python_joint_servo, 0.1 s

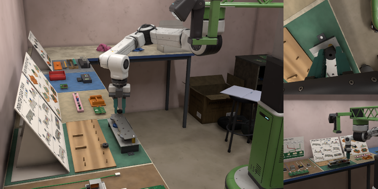R joints 63 89 -105 115 -97 77 151, 700 -43 83, 0 0 -100, -99 13 0, 25. Torso joints 456. Base. Camera 806 1259 626, -15 -93 -34, -99 15 2
arm.servo_j([1.099, 1.554, -1.840, 2.005, -1.699, 1.336, 2.629])
arm.gripper.move(0.025)
torso.move(0.456)
base.move(0.000, 0.000, 0.000)

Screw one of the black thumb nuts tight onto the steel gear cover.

arm.servo_j([1.100, 1.548, -1.838, 2.004, -1.703, 1.340, 2.727])
arm.gripper.move(0.040)
